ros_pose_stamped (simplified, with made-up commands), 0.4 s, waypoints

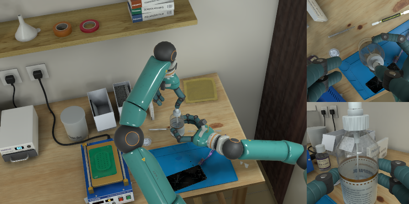R 514 297 111, 49 86 -16, 87 -50 1, 46, tips 0 -31 145, 12 33 146, -12 32 146. L 529 335 220, 0 -1 -100, -26 -97 1, 47, tips 0 33 147, 12 -30 147, -12 -30 147. Camera -478 150 1315, 67 16 -73, 16 -98 -7
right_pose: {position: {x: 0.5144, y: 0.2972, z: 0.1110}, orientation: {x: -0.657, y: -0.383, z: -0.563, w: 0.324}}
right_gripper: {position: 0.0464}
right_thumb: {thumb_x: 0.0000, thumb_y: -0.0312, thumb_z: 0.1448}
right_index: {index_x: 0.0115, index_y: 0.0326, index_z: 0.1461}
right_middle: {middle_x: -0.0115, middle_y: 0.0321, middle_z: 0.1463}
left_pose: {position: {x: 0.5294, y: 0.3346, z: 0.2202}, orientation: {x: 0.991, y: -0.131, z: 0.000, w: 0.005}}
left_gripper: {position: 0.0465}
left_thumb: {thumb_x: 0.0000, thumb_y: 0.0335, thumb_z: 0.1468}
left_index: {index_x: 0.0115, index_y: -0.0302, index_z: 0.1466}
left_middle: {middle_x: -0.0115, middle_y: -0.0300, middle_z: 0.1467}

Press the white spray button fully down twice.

right_pose: {position: {x: 0.5150, y: 0.2969, z: 0.1075}, orientation: {x: -0.660, y: -0.384, z: -0.560, w: 0.321}}
right_gripper: {position: 0.0313}
right_thumb: {thumb_x: 0.0000, thumb_y: 0.0012, thumb_z: 0.1321}
right_index: {index_x: 0.0115, index_y: 0.0064, index_z: 0.1383}
right_middle: {middle_x: -0.0115, middle_y: 0.0061, middle_z: 0.1383}
left_pose: {position: {x: 0.5297, y: 0.3344, z: 0.2029}, orientation: {x: 0.991, y: -0.131, z: 0.000, w: -0.002}}
left_gripper: {position: 0.0447}
left_thumb: {thumb_x: 0.0000, thumb_y: 0.0314, thumb_z: 0.1458}
left_index: {index_x: 0.0115, index_y: -0.0309, index_z: 0.1468}
left_middle: {middle_x: -0.0115, middle_y: -0.0299, middle_z: 0.1468}
